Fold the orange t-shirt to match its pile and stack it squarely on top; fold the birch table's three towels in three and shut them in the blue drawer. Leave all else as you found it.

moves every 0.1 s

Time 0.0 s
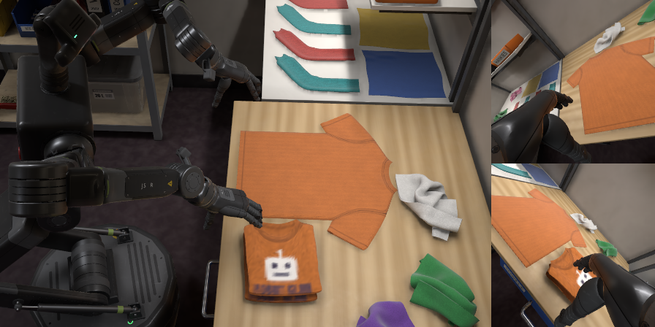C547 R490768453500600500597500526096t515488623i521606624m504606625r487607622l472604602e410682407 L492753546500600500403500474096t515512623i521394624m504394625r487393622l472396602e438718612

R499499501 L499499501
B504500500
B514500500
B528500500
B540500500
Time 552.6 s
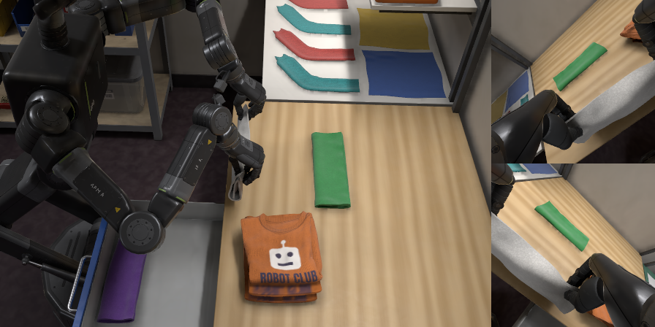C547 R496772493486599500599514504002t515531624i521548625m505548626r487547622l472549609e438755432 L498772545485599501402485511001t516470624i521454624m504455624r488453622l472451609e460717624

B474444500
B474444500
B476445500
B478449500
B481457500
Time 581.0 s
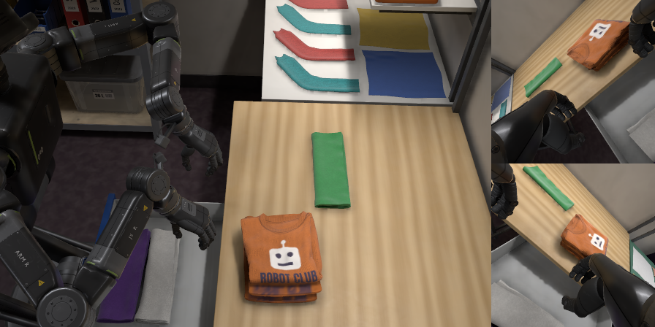C547 R466775450485599499599515504038t515520624i521573625m504573625r488574621l472576609e414746382 L468775503486599502402486513038t515480624i521427625m504426625r488426622l472424609e440717584

R510489515500500498500 L511488514500500498500
R508492512 L508491511
R504495506 L503495506500500499500
R501497502500500499500
hold
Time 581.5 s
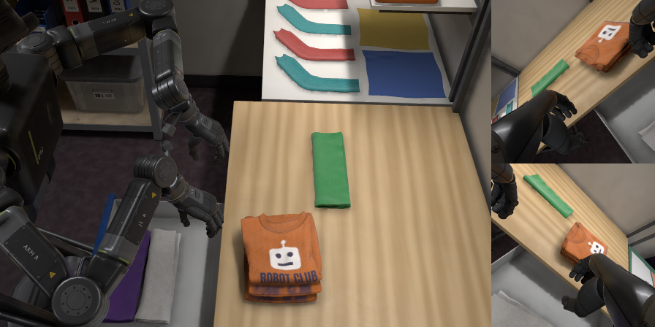C547 R470772455487599499599513504038t515520624i521573625m504573625r488574621l472576609e418745387 L472772508487599502402487513038t515480624i521427625m504426625r488426622l472424609e438715588

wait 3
R499499500
L499500500
hold
R499499500
hold
hold
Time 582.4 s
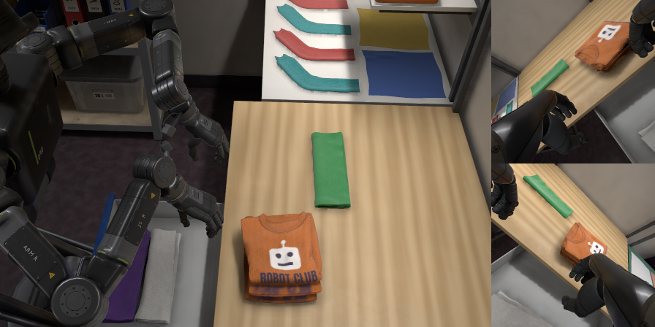C547 R470772455487599499599513504038t515520624i521573625m504573625r488574621l472576609e418745386 L472772508488599502402487513038t515480624i521427625m504426625r488426622l472424609e438716588

R499499500 B501503500
B505511500
L500499501 B512523500
B518535500
B522544501
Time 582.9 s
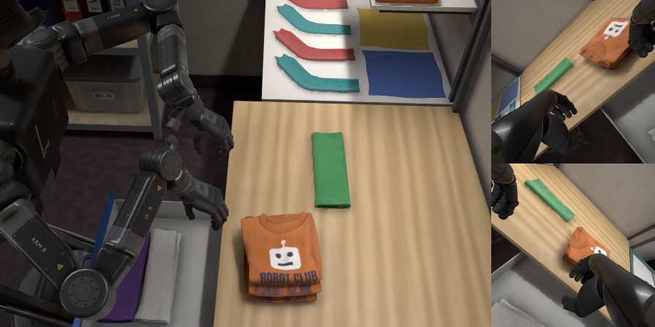C547 R474772463488599499599512504038t515520624i521573625m504573625r488574621l472576609e423745396 L476771515488599502402488513038t515480624i521427625m504426625r488426622l472424609e442716597

B525550501
B527554501
B527556501
B526554501
B524549500
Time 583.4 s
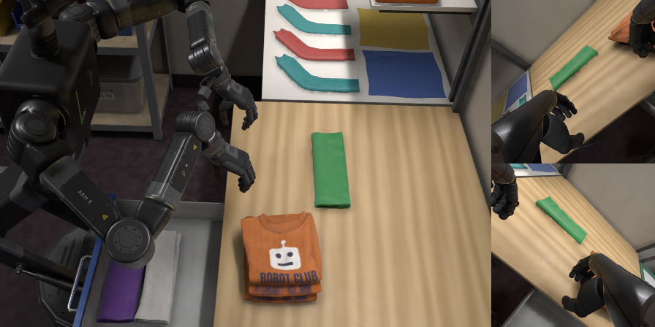C547 R490772493487599499599513505038t515520624i521573625m504573625r488574621l472576609e439745424 L493772545487599502402487512038t515480624i521427625m504426625r488426622l472424609e458716625

B521542500
B517533501
B511522501
B506510500
B508502500
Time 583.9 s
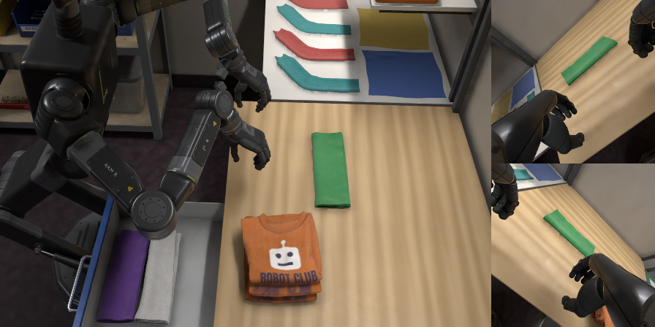C547 R499772509487599498599513505038t515520624i521573625m504573625r488574621l472576609e447745439 L501772561487599501402487512038t515480624i521427625m504426625r488426622l472424609e466716641

B519499500
B532500500
B539500500
B539500500
B529500500
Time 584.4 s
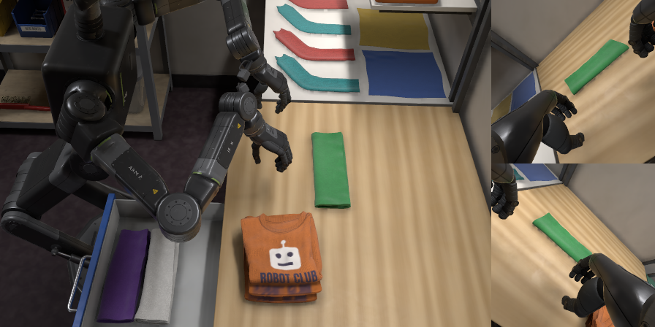C547 R516772507487599499599513505038t515520624i521573625m504573625r488574621l472576609e464745438 L518772560487599502402487512038t515480624i521427625m504426625r488426622l472424609e482716640

B514500500
hold
hold
hold
hold
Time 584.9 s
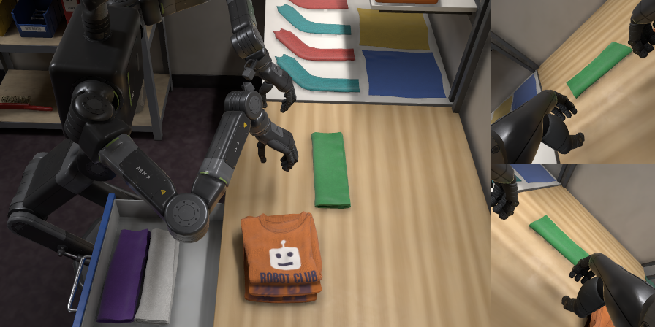C547 R517771507488599499599512505038t515520624i521573625m504573625r488574621l472576609e467745438 L519771559488599502401488512038t515480624i521427625m504426625r488426622l472424609e486715640

hold
hold
hold
hold
hold
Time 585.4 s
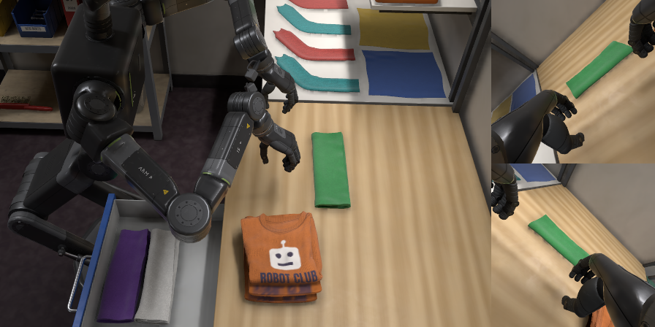C547 R518772507488599499599513505038t515520624i521573625m504573625r488574621l472576609e467745438 L520772559488599502402487512038t515480624i521427625m504426625r488426622l472424609e486716640

hold
R506499499 L506499499
R512499497 L512499497
R520499495 L520500494
R526500494 L526501493
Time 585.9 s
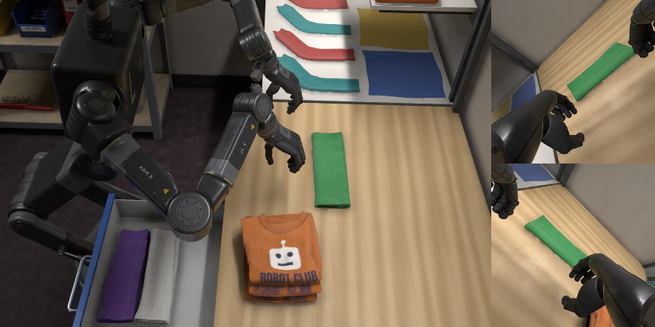C547 R523772506487599499599513505038t515520624i521573625m504573625r488574621l472576609e468745439 L525772558487599502402487512038t515480624i521427625m504426625r488426622l472424609e487716638

R531501493500501499500 L531502492
R533503492 L533502492
R534504491 L534503492e508502481
R533504492 L534504492e507502481
R532504493501501499500 L533505493e507503480
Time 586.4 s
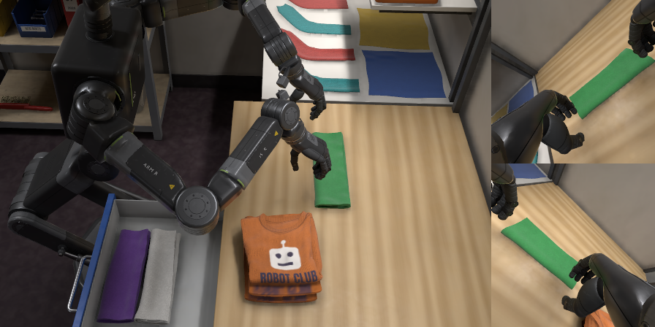C547 R540774502487599499599513504038t515520624i521573625m504573625r488574621l472576609e472744443 L542774554487599502402487512038t515480624i521427625m504426625r488426622l472424609e491718629

R531505494 L531505493500501499500
R531507493 L530507494
R530508494 L530508494
R529511494500501500500 L529511495500499499500
R528515494 L528515495500499500500
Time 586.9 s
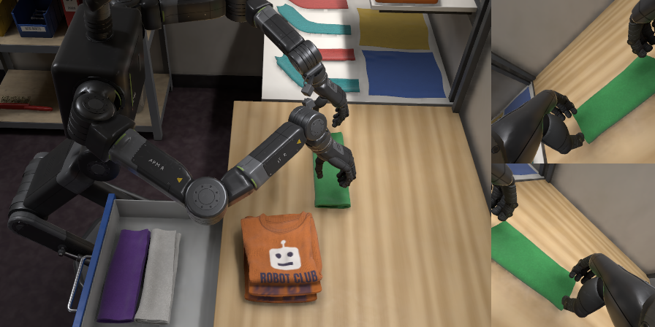C547 R556778499487599500599513503038t515520624i521573625m504573625r488574621l472576609e477744450 L558778551487599502402487513038t515480624i521427625m504426625r488426622l472424609e494721618

R525517495 L525518496
R522518496499500500500 L521519497500499500500
R517515497 L516515498
R512511498 L511511498
R505505499 L505505500
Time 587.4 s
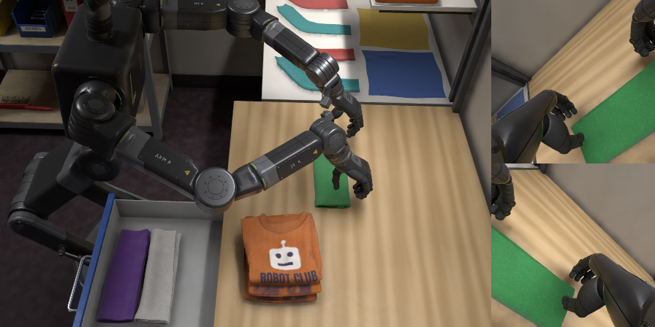C547 R567787496486599500599514503038t515520624i521573625m504573625r488574621l472576609e480744457 L569787549486599502402486512038t515480624i521427625m504426625r488426622l472424609e495727607

L501501500
hold
hold
R499499501 L499499501
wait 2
R499498502
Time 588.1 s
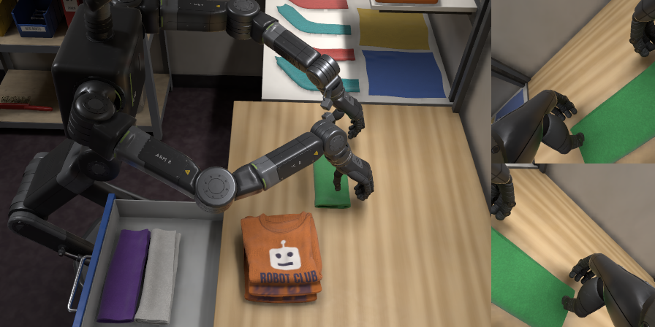C547 R567788496486599499599514503038t515520624i521573625m504573625r488574621l472576609e480745458 L569788549486599502402486511038t515480624i521427625m504426625r488426622l472424609e495727607

hold
hold
L499498502
hold
hold
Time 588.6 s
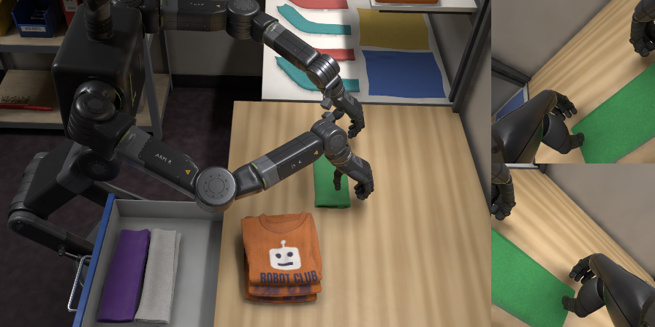C547 R567787497486599499599514503038t515520624i521573625m504573625r488574621l472576609e480745458 L569787549486599502402486511038t515480624i521427625m504426625r488426622l472424609e495727607

R499501501 L498501500
R499504500 L498504500499499500500
R499507500 L499508500
R499509501e501501502 L499509501
R499510501 L499510501
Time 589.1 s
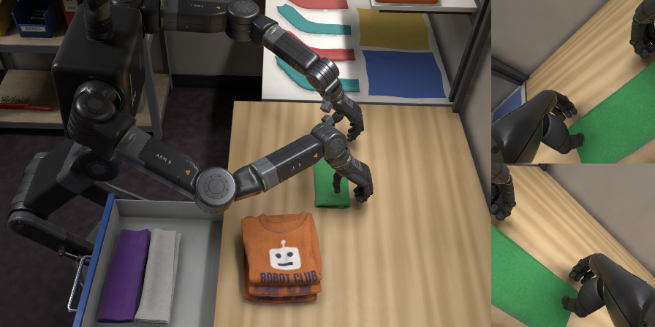C547 R567791497486599499599514503038t515520624i521573625m504573625r488574621l472576609e480746458 L569791549486599501402486511038t515480624i521427625m504426625r488426622l472424609e495729607

R499509500500500500500 L499510501
R499508500 L499508500
R499506501 L498505500e501500496
L498502500
L499500501500500500500
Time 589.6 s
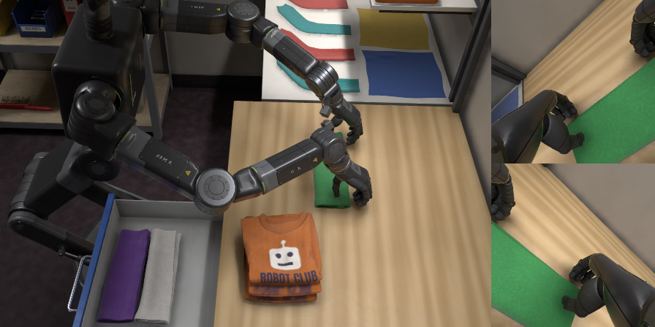C547 R567794497486599500599514503038t515520624i521573625m504573625r488574621l472576609e480747458 L569794549486599501402486511038t515480624i521427625m504426625r488426622l472424609e495730606

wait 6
R498498500
hold
hold
hold
R499500500 L498500500
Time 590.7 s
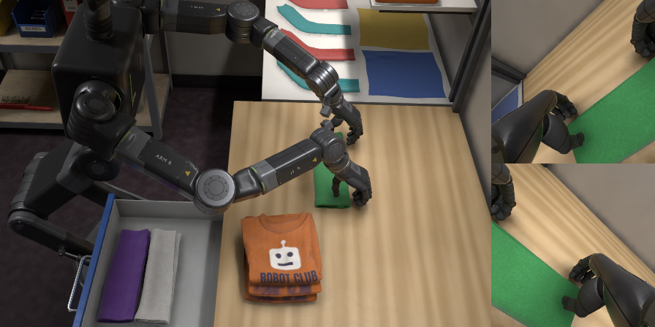C547 R567794497486599500599514503038t515520624i521573625m504573625r488574621l472576609e480747458 L569794549486599501402486511038t515480624i521427625m504426625r488426622l472424609e495730606

R498501501 L498502500
R498503501 L497504501
R498503501 L498505501
R499502500 L498505501
R499501501 L498506501
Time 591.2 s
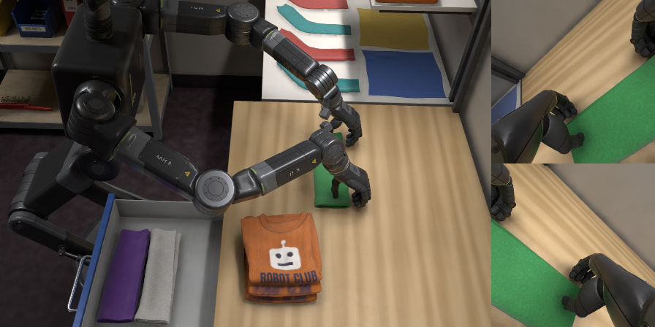C547 R567796497486599500599514503038t515521624i521573625m504573625r488574621l472576609e479748458 L569797549486599501402486511038t515480624i521427625m504426625r488426622l472424609e495731606

R499501501 L498505501
R499501501t499500500
R499501500 L498503501
hold
R499501500t500499501 Lt500499500
Lt500499501i500499501
L498502501
Ri501501500
hold
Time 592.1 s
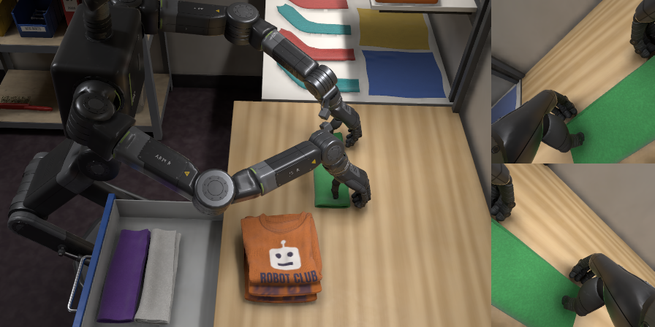C547 R567796497486599500599514503037t515521625i521573625m504573625r488574621l472576609e479748459 L569797549486599501402486511037t515479625i521427626m504427625r488426622l472424609e495731606

Rt500498500
Ri500501500 Li501499500
Rt500503500i500498500m500498500r500498500l500496500 Lt500495499i500504500m500503500r500503500l500503500
Rt500505500i500495500m500496500r500496500l500494500 Lt500493499i500506500m500505500r500505500l500505500
Rr500496500 Lm500505500r500505500l500505500
R499501500500500500500t500506499i500495500m500496500r500496500l501494500 L499502501i500506500m500505500r500506500l500505500
Rt500506499i500495500m500496500r500496500l501495500 Lt500495500i500506500m500505500r500506500l500505500
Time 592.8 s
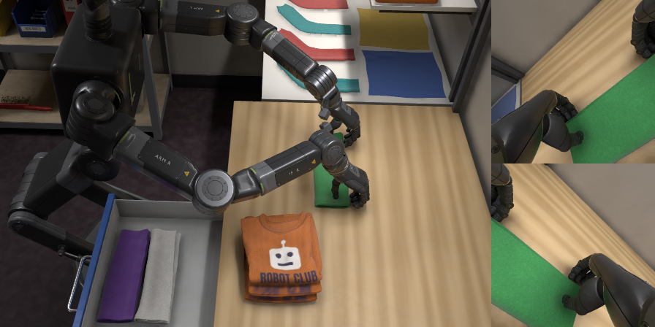C547 R566796497486599500599514503031t515523625i521568625m504569625r488570621l472569609e479748459 L568797549486599501402486511029t514476625i521433626m504432625r488432622l472429609e495731605

Ri500495500m500496500r500496500l500495500 Li500506500m500505500r500506500l501505500
Rt500501500i500495500m500496500r500496500l500495500 Lt501499500i500507500m500505500r500506500l501505500
Ri500495500m500496500r500496500l500496500 Li500507499m500505500r500506500l500505500
Ri500495500m500496500r500496500l500495500 Li500507499m500505500r500506500l500505500
Rt500501500i499494500m500496500r500496500l500495500 Li500506500m500505500r500506500l500505500
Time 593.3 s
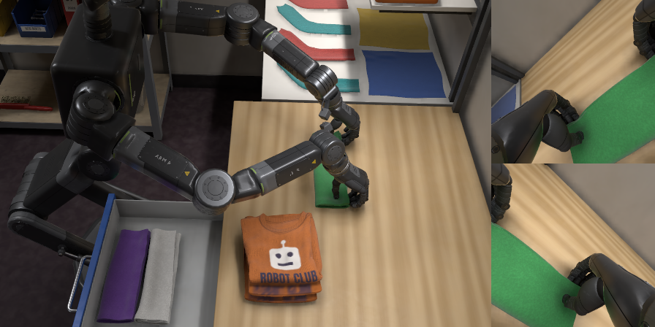C547 R567796497486599500599514503024t515523625i522561626m504563625r488563621l472562609e479748459 L569797549486599501402486511021t515477625i521443625m504440625r488442622l472438609e495731605

Ri499494500m500496501r500496500l500495500 L499502501i500505500m500505500r500506500l500505500
Ri500493499m500496500r500496500l500495500 Li500507500m500505500r500506500l500505500
Ri500493500m500495500r500496500l500495500 Li500508499m500505500r500506499l500505500
Ri500494500m500494500r500496500l500495500 Li500508498m500506500r500506499l500505500
Ri500494499r500496500l500495500 Lm500506500l500505500
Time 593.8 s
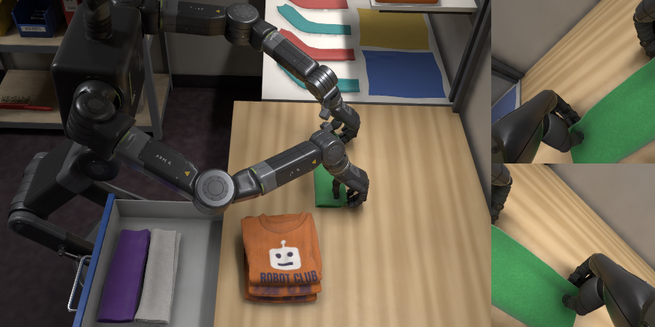C547 R567796497486599500599514503016t515523625i521552626m504556626r488557621l472554609e479748459 L569797549486599501402486511015t515478625i522449626m504447626r488451621l472445609e495731605

Ri500494499m500494500r500496500l500495500 Li499503499m500507499l500505500
Rm500494500r500495500 Lt501484497i499507497m501504497
Rm500494499r500495500 Lt503466490i498516493m501508495
Rt500514497i499496498m500498498r500494500 Lt506452480i497524488m501511493l501501500
Rt502531491i498487494m500494496 Lt507452476i497524486m501511493
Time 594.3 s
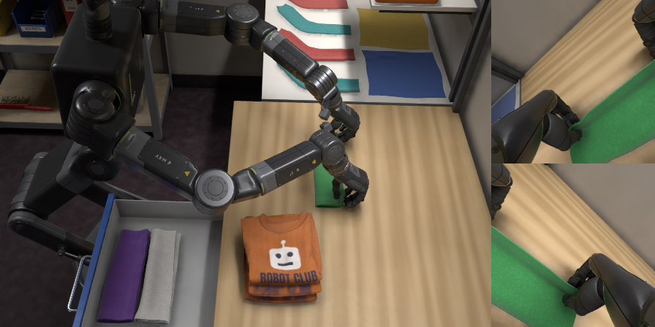C547 R567796497486599500599514503008t515524624i521546624m504548625r488550622l472549609e479748459 L568797549486599501402486511004t514472624i520453624m503452624r488453621l472450609e495732605

Rt505545480i497480489m501491494r500497500 Lm502511494
Rt506547477i497478487m501490494 Lt507454476m503512494
R500502500m500490494 L500503502t507455477
Rt505545476m499489494 Lm503513494
R500501500500500500500t505545476m501488494 Lt507455476m503514493
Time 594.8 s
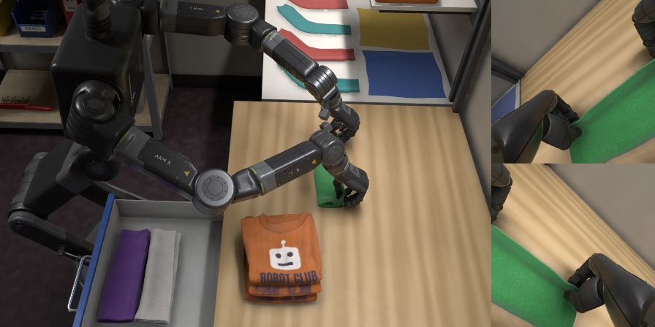C547 R567796497486599500599514503001t516531624i521546624m504547624r488547622l472549609e479748459 L568797549486599501402486511002t514469624i521451625m502452625r488453621l473451609e495732605

hold
Rt505545476 L500502502t507454476
Rm501488493
hold
Rt505545475
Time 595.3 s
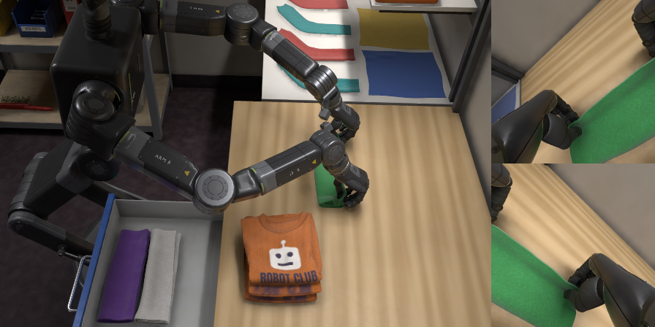C547 R567796497486599500599514503000t516532624i521547625m504546625r488547622l472549609e480748459 L568797549486599501402486511002t514469624i521451625m504452626r488453621l473451609e495732605

R499502500
hold
R499501500
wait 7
R499500500 L499500502
R498498500 L499499502
R498495500 L498496502
R497493500 L497493502
